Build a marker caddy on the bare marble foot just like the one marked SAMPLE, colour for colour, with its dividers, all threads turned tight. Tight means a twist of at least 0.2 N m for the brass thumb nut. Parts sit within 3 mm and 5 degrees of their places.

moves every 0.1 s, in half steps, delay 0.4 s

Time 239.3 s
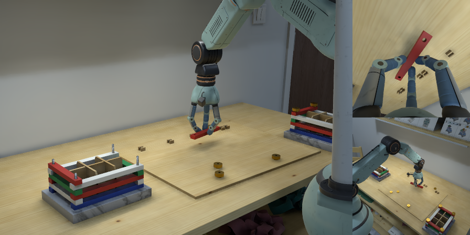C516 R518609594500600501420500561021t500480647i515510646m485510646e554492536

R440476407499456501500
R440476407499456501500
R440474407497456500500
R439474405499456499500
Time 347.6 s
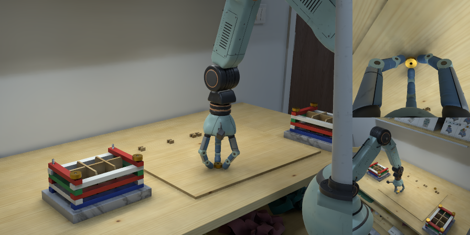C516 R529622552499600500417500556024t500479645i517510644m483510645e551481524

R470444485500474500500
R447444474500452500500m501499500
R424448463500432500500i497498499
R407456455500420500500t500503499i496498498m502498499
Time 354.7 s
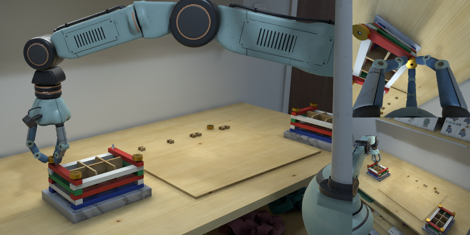C516 R424598502500600500436500577020t500483645i516510645m484511646e508518486

R500500497500610500500t500506498i488495495m508491495
R500502497500610500500
R501500499501610501500
R501500499501608501500
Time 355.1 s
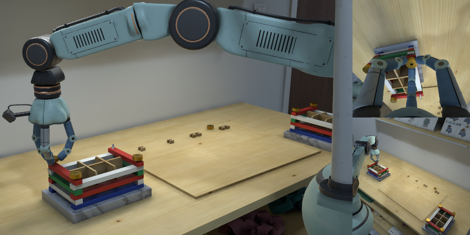C516 R424598502500600501514499599020t500482645i516510645m485510645e508519486

R500502500500612500500
R499502499500586500500
R500502497500540500500i490497495m509493495
hold
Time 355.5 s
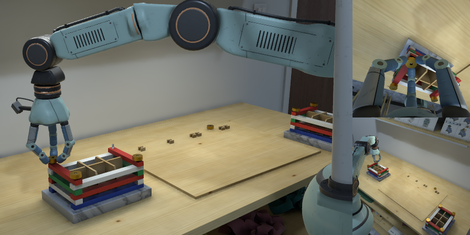C516 R424598502500600500582500557020t500481645i516509645m485509645e508520486

hold
R500502497500488500500t500505498i492497497m507495497
R500502497500470500500t500502499i497499499m502498499
R501502496500434500500t500499500i501500500m499501500
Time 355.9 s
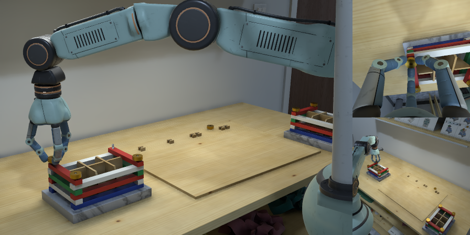C516 R424598502500600500600500500020t500481646i515509645m484509645e508520487

R501504496500400500500t500497500i503501500m497502500
R503504497499386499500t500497500
R500502500499380499500
R500500500500380500500
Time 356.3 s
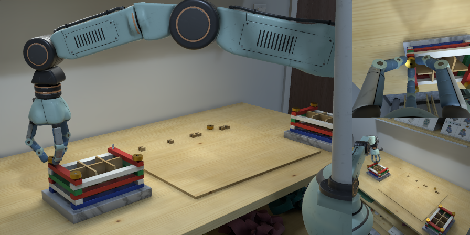C516 R424598502500600500599500516022t500481646i516510645m484509646e508519486

R500500500500382500500
R500498500499384499500
R500500500499382499500
R500500500499382499500i499498499
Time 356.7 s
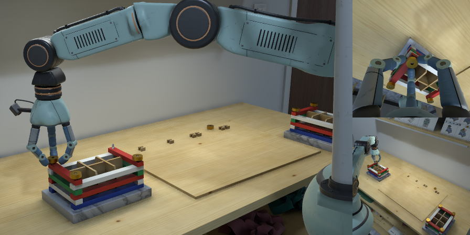C516 R425599502500600500561500579028t500478646i519512646m482510646e508519486

R500500500499380499500i499499499
R500500500499382499500
R500500500499384499500
R500500500500384500500
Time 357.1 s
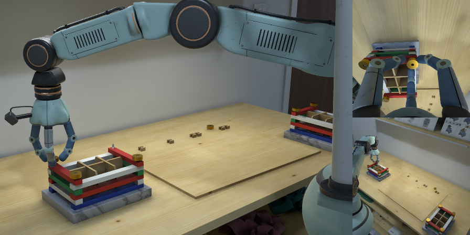C516 R425599502500600501466500594028t500477646i519512646m481511646e508519486

R500500500500380500500
R500500500499380499500
R500500500499382499500
R500500500499382499500
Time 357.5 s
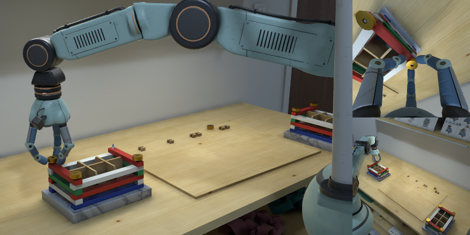C516 R425599502501600500409500542028t500477646i518511645m481511646e508519486

R500500500499382499500
R500500500499382499500
R500500500500382500500i501501501
R501500499500382500500t500499500i502501501m499501500
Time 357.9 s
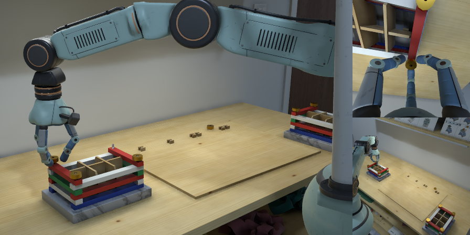C516 R425599502500600500411500455028t500477646i518511645m480511646e508519486

R501500499499382499500t500498501i503501502m498501501
R500500500499382499500
R499500501500382500500i502501501
R500500500500382500500
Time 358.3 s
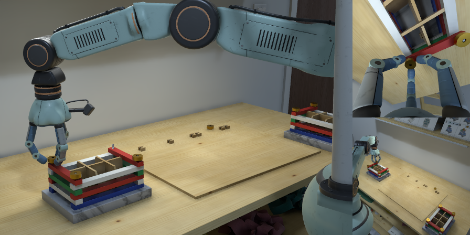C516 R424599502500600500480500402028t500477646i518511645m481511646e508519486

R500500500499388499500
R500500500499432499500
R500500500500476500500m499501500
hold
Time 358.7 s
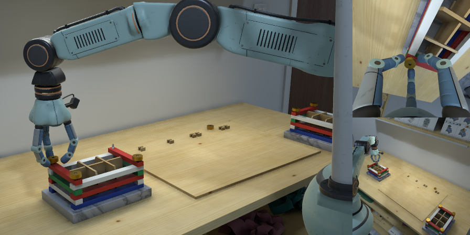C516 R425599502500600500563500423032t500475647i521512647m479512647e508519486

hold
Rt500505500i496497500m504498500
R499500501500502500500
R499500501500506500500t500505500i495497500
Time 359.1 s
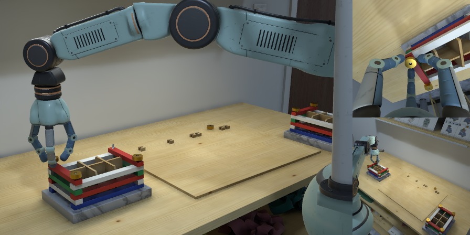C516 R425599502500600501594500466033t500475647i521512647m479512647e508519486

R499500501500514500500t500500499i495497500m505497500
R500500500499528501500i496498500
R500500500499564501500t500504498i496498498m503498498
R500500500500598500500t500506498i494497496m504498497
